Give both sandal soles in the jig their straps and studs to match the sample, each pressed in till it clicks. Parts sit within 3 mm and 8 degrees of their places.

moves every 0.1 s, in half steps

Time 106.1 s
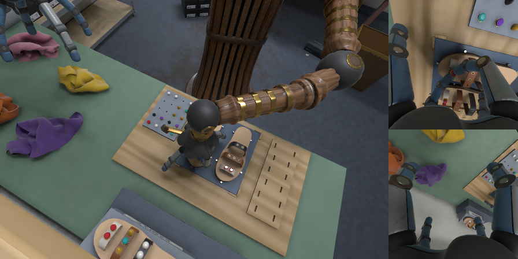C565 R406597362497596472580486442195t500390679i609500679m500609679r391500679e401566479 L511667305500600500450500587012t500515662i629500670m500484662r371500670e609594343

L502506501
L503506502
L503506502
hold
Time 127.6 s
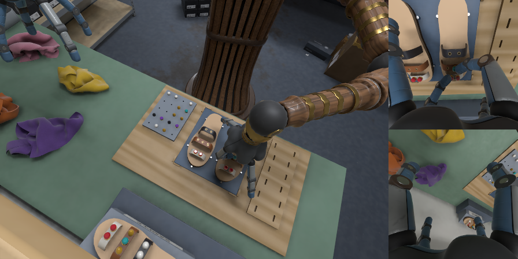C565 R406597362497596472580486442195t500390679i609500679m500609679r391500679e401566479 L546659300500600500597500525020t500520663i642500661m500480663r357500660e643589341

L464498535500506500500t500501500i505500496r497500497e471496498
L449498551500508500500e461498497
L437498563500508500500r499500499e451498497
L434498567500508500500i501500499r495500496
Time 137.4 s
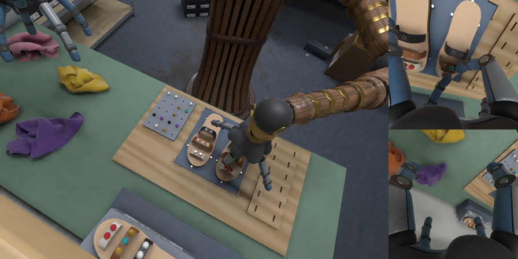C565 R406597362497596472580486442195t500390679i609500679m500609679r391500679e401566479 L548657301500600500580500560021t500521663i644500659m500479663r356500659e644589341

L437500573500468500500e456510498
L432500579502466501500e448506497
L431498580502466501500e444510499
L431498580500466500500e440512501
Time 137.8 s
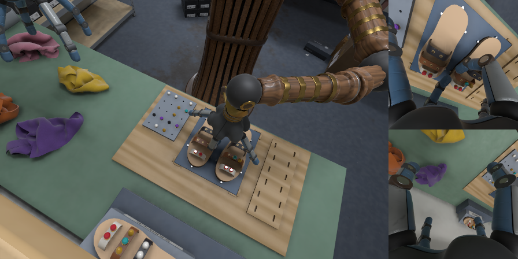C565 R405597362497596472580486442195t500390679i609500679m500609679r391500679e401566479 L533657318501600500562500579022t500521663i645500658m500479663r354500658e635591340

L429500582500464500500e432510502
L429498579502464501500e435510504
L429498579500466503500e431510506
L431498580499466502500e428510509
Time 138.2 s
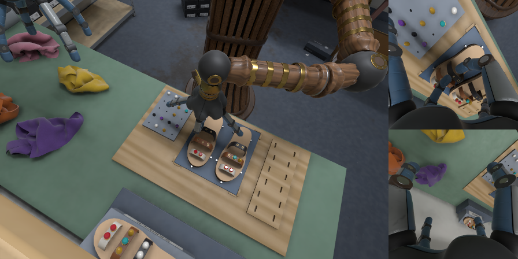C565 R406597362497596472580486442195t500390679i609500679m500609679r391500679e401566479 L516657335500600500538500593022t500521663i645500658m500479663r354500658e620593341

L431498580500466500500e426508513
L432500579502466501500e423510516
L434504576502468501500e427510518
L447514563500472503500
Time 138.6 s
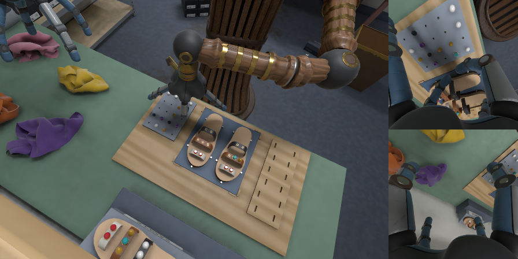C565 R406597362497596472580486442195t500390679i609500679m500609679r391500679e401566479 L501657352501600500512500599022t500521663i645500658m500479663r354500658e604594344

L460526550499478502500
L476538530499488502500
L489544514500496503500
L498542506502498501500
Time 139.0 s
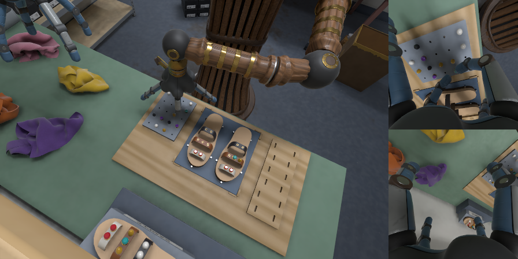C565 R406597362497596472580486442195t500390679i609500679m500609679r391500679e401566479 L494664359501600500501500600022t500521663i645500658m500479663r354500658e598600347

L503532502
L503520502
L502510501
Le498492499
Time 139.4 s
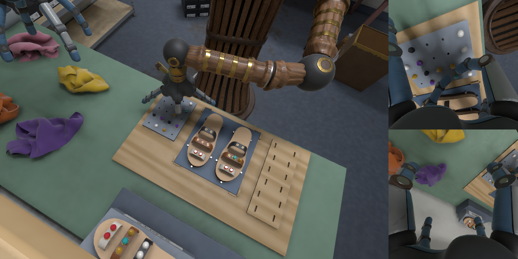C565 R406597362497596472580486442195t500390679i609500679m500609679r391500679e401566479 L494671360501600500500500600022t500521663i645500658m500479663r354500658e598603348

hold
hold
L503498502
L503500502
L502508501
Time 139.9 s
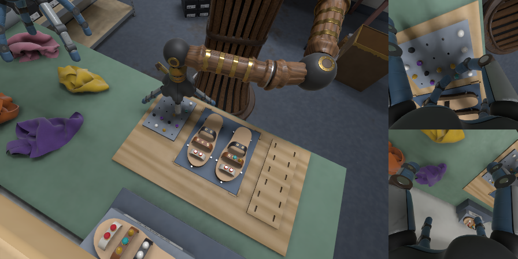C565 R406597362497596472580486442195t500390679i609500679m500609679r391500679e401566479 L494671359500600500500500600022t500521663i645500658m500479663r354500658e598602348

L502518501
L502524501
L500526500
L502524501
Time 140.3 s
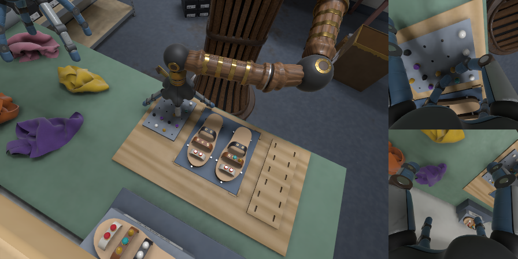C565 R406597362497596472580486442195t500390679i609500679m500609679r391500679e401566479 L494676359501600500500500600022t500521663i645500658m500479663r354500658e598605349

L503518502t500498500m500502500
L503508502t500495500m500505500
L502502501
Lt500496500m500504500
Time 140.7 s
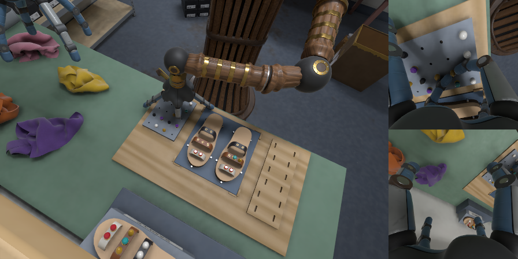C565 R406597362497596472580486442195t500390679i609500679m500609679r391500679e401566479 L494679359500600500500500600013t500516662i645500658m500483662r354500658e598606349

Lt500496501m500504501
Lt500501500m501500500
Lt500501500i498500502r501500501
Li497500503r502500502
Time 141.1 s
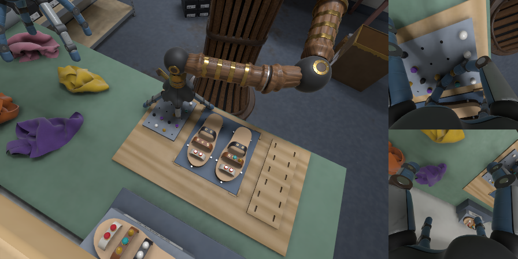C565 R406597362497596472580486442195t500390679i609500679m500609679r391500679e401566479 L494679359500600500500500600011t500515662i645500658m500484662r354500658e598606349

hold
Lt500499500i498500501m500501500r502500502
L502490501t500499499i498500502m500502499r504500503
L502476501i497500503r505500504
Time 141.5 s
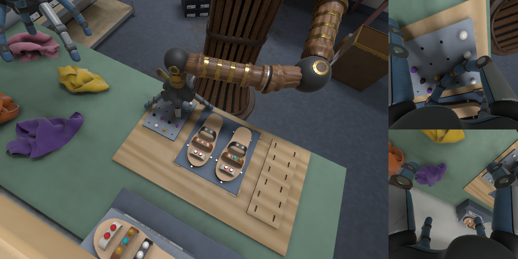C565 R406597362497596472580486442195t500390679i609500679m500609679r391500679e401566479 L494678359500600500500500600011t500515662i640500663m500484662r357500661e598606349

L504454501t500498499i498500501m500503498r505500504
L506440499i498500501r506500505e499468492
L510434490i497500502r506500504e503462490
L522434476i494500504r504500503e513464487
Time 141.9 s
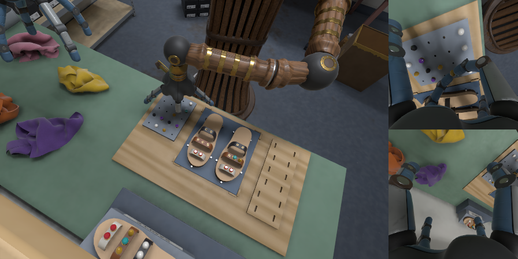C565 R406597362497596472580486442195t500390679i609500679m500609679r391500679e401566479 L495667358500600500501500600010t500515662i637500665m500485662r364500666e599600347

L539444457500498500500i493500505r501500500
L554454438500496500500r503500502
L565474429i496500502r503500502
L571492421500496500500r504500503e560492486
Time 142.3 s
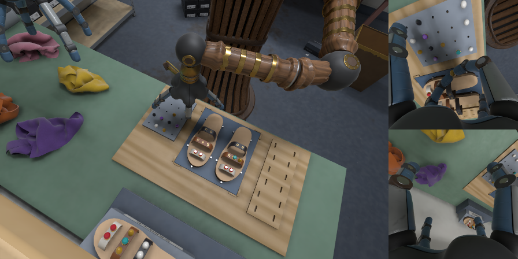C565 R406597362497596472580486442195t500390679i609500679m500609679r391500679e401566479 L505657346500600500499500600010t500515662i630500670m500485662r368500668e610596343

L573498418e563494489
L572498419500496497500e557496492
L572498419500496497500e555498495
L573498418500496500500r499500499e552496496
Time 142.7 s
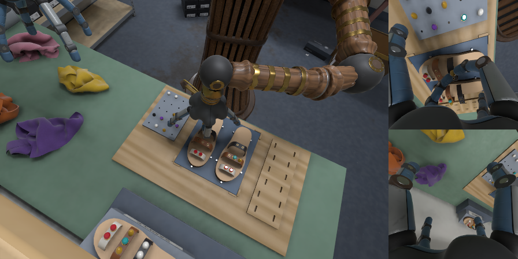C565 R406597362497596472580486442195t500390679i609500679m500609679r391500679e401566479 L521657327500600500496500600010t500515662i629500670m500485662r370500670e624595341

L573498418500496500500e551494497
L571500421498496499500e544494499
L566498427498496499500r501500500e538492500
L560498435
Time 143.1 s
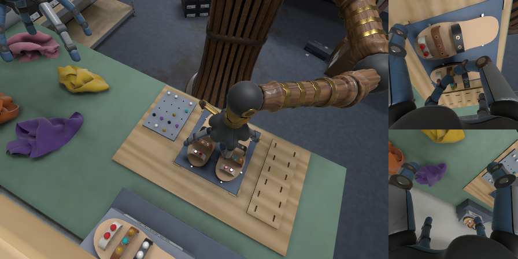C565 R406597362497596472580486442195t500390679i609500679m500609679r391500679e401566479 L537657309500600500493500600010t500515662i629500670m500485662r370500669e636593341

L543500452500498500500
L528500471
L514502488
L505502497
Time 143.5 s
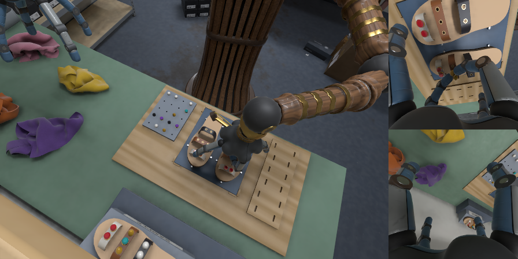C565 R406597362497596472580486442195t500390679i609500679m500609679r391500679e401566479 L543658301500600501492499600010t500515662i629500670m500485662r371500670e640593341

L502504501
L502502501497498500500
L503502502
L503500502500500500500
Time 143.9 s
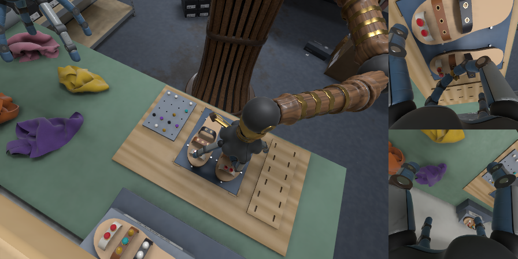C565 R406597362497596472580486442195t500390679i609500679m500609679r391500679e401566479 L543659301500600500492500600010t500515662i629500670m500485662r371500670e640594341

hold
hold
hold
L502500501
L502506501
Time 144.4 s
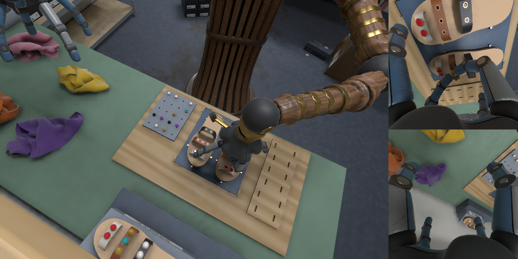C565 R406597362497596472580486442195t500390679i609500679m500609679r391500679e401566479 L543659301500600500492500600010t500515662i629500670m500485662r371500670e640594341

L503510502
L503510502
L503508502
L502508501
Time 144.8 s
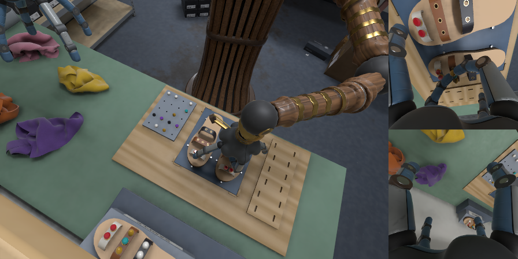C565 R406597362497596472580486442195t500390679i609500679m500609679r391500679e401566479 L543662301500600500492500600010t500515662i629500670m500485662r371500670e640595341

L502510501
L502508501
L503508502
L503508502
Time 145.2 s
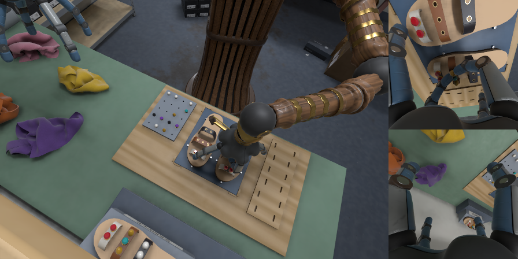C565 R406597362497596472580486442195t500390679i609500679m500609679r391500679e401566479 L543664301501600500492500600010t500515662i629500670m500485662r371500670e639597342

L502506501
L502506501
L502506504m499502499e496498499
L503506502
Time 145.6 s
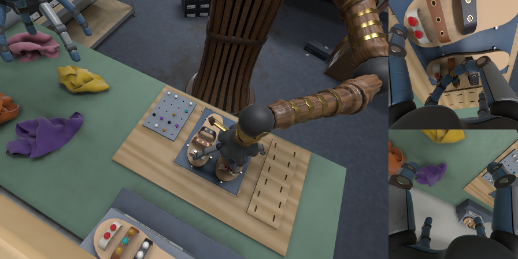C565 R406597362497596472580486442195t500390679i609500679m500609679r391500679e401566479 L543666301500600500492500600010t500515662i629500670m500485662r371500670e640597342

L502504501
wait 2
L503500502
L503498502t500499500m500501500
Lt500501500m500499500
L503496502
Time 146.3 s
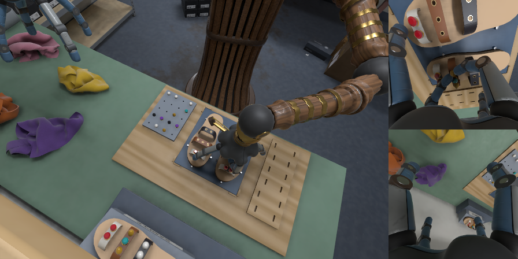C565 R406597362497596472580486442195t500390679i609500679m500609679r391500679e401566479 L543666301500600500492500600011t500515662i629500670m500484662r371500670e640597342

L502490501t500502500m500498500
L502482501t500500499m500500499
L502470501t500503500i503500498m500497500r497500498
L502460504t500504501i510500494r490500494
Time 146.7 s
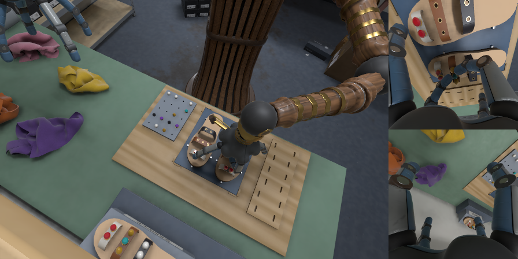C565 R406597362497596472580486442195t500390679i609500679m500609679r391500679e401566479 L543661301500600500492500600015t500517662i630500669m500482661r370500669e640596341

L501466506t500504501i513500491m500497501r488500492
L497478510i511500492m500498501r489500492
L483490525500502500500i507500494r494500494
L470496540i505500496e480498499
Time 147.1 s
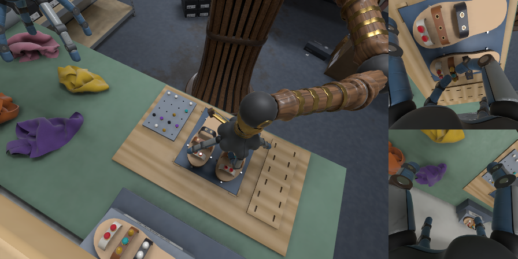C565 R406597362497596472580486442195t500390679i609500679m500609679r391500679e401566479 L540657305500600500493500600020t500520662i643500660m500480662r358500661e639594341

L458498559500502500500r495500496e470500499
L451498571500504500500r495500496e460502499
L446498577e456508501
L445498579500504500500e453506501
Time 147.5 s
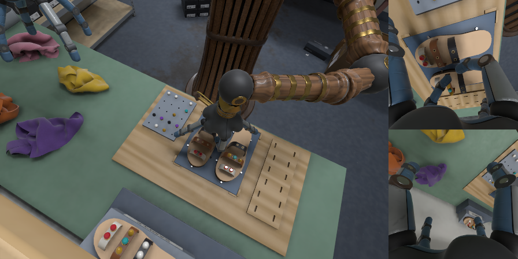C565 R406597362497596472580486442195t500390679i609500679m500609679r391500679e401566479 L529657320501600499495501600021t500520662i646500658m500480662r355500659e632594341

L445500579e452506503
L445498579502504501500e446504503
L444498580502504501500
L445500579500504500500
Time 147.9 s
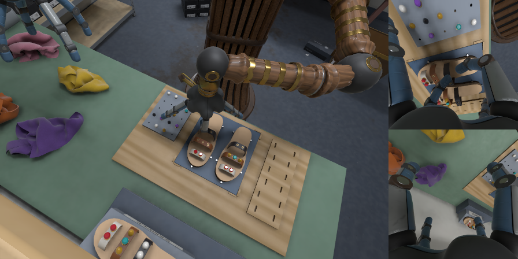C565 R406597362497596472580486442195t500390679i609500679m500609679r391500679e401566479 L516657338501600500497500600021t500520662i646500658m500480662r354500658e621595341

L446500577500504500500
L447502573502504501500e443506511
L456514562e451504510
L467526548500502500500e460514512
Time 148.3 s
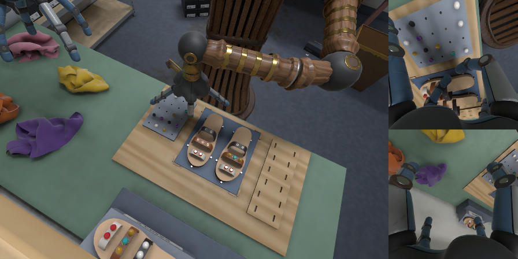C565 R406597362497596472580486442195t500390679i609500679m500609679r391500679e401566479 L505660352501600500500500600021t500520662i646500658m500480662r354500658e609596344

L482536529e476524511
L493544515e488524508
L501542506
L502532501
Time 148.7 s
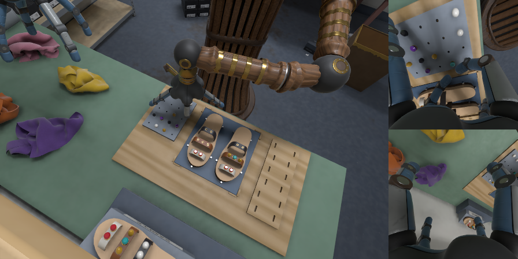C565 R406597362497596472580486442195t500390679i609500679m500609679r391500679e401566479 L503669355501600500500500600021t500520662i646500658m500480662r354500658e606601345

L502520501
L502510504
hold
hold
hold
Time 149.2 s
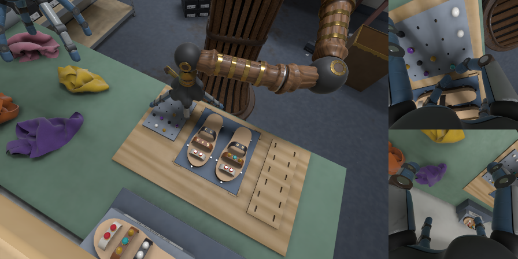C565 R406597362497596472580486442195t500390679i609500679m500609679r391500679e401566479 L503671355501600500500500600021t500520662i646500658m500480662r354500658e606603346

L500508500
L500520500
L500526503
L500526503
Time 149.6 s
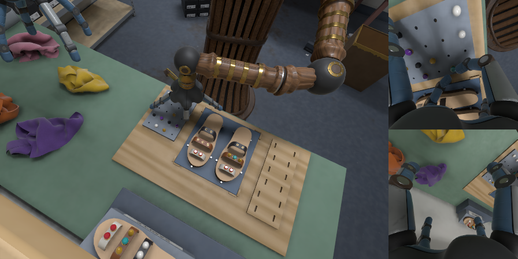C565 R406597362497596472580486442195t500390679i609500679m500609679r391500679e401566479 L502675355501600500500500600021t500520662i646500658m500480662r354500658e606605346

L503524502
L503516502t500498500m500502500
L502508501t500496500m500504500
L502504501t500496500m500505500
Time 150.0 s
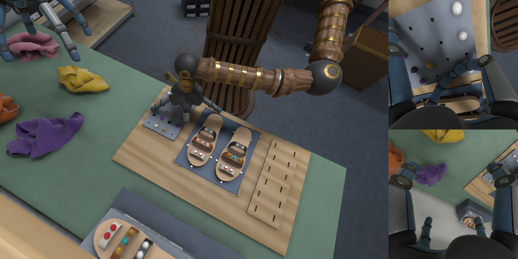C565 R406597362497596472580486442195t500390679i609500679m500609679r391500679e401566479 L502679355501600500500500600017t500518662i646500658m500481662r354500658e606607347

Lt500496501m500504501
Lt500496501m500504501
Lt500501500m501500500
Li499500501r501500501
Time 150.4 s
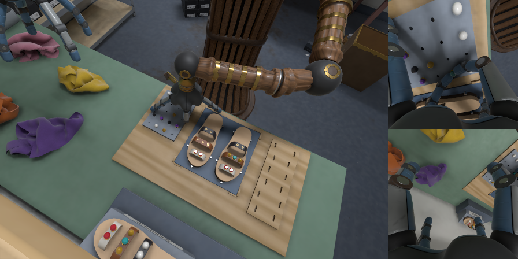C565 R406597362497596472580486442195t500390679i609500679m500609679r391500679e401566479 L502679355501600500500500600011t500515663i646500658m500484663r354500658e606607347

Li498500502r502500502
hold
L502498504t500499500i498500502r502500502
L502490504i497500503m500501499r503500503e497490498
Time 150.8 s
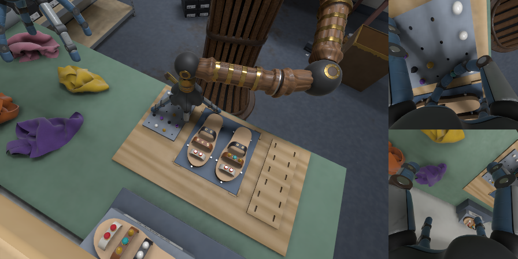C565 R406597362497596472580486442195t500390679i609500679m500609679r391500679e401566479 L502679355501600500500500600013t500516662i644500660m500484662r356500660e606607347

L502476501i495500504m500502499r505500504e495484496
L503454500t500498499i495500504r505500504e497478495
L503440500i497500502r504500503e498470493
L507434491500498500500m500502499r505500504e499468492
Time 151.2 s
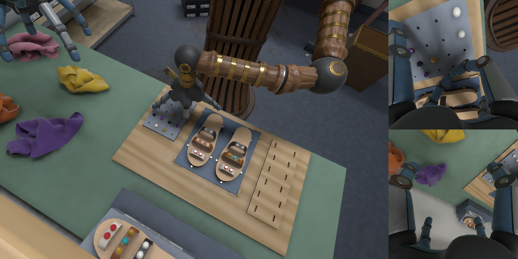C565 R406597362497596472580486442195t500390679i609500679m500609679r391500679e401566479 L502670355500600500500500600012t500516662i635500667m500484662r362500664e606602346

L512434476500494500500i502500499r505500504e505468491
L519444457502490501500e513472490
L527456437500484500500r501500500e520476491
L533474424500480500500i501500499r499500499e523488493
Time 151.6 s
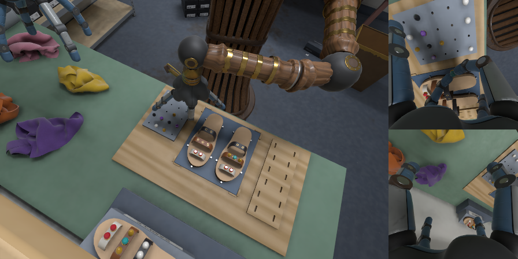C565 R406597362497596472580486442195t500390679i609500679m500609679r391500679e401566479 L506658346500600500492500600012t500516662i636500666m500484662r366500668e610596343

L536490416500480500500i499500500r499500499e525492494
L537498415500480500500i498500501r503500502e522494495
L536498416498480499500i497500502e518496497
L533498424498480499500i495500504e512494497
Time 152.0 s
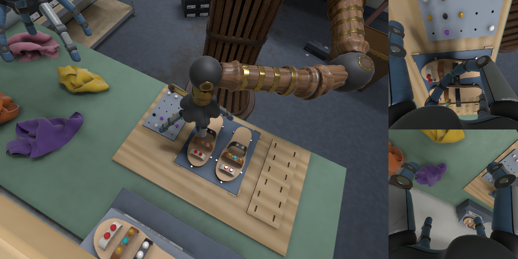C565 R406597362497596472580486442195t500390679i609500679m500609679r391500679e401566479 L513657326500600501477500597012t500516662i634500667m500484662r368500668e616595342

L529498431500482500500e507494498
L523500449499488502500i497500502r502500501e504496498
L514502470497492500500i501500499
L507502488
